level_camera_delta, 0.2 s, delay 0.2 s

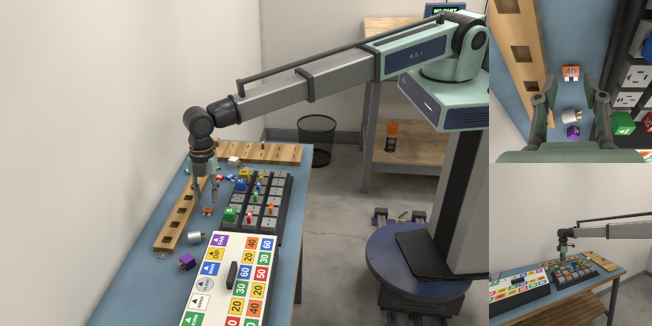R -153 717 939, -2 100 -9, 99 0 -15, 38. Base. Camera 1588, -3 54 84, 100 6 0

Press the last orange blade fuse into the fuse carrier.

R501518501501500500500
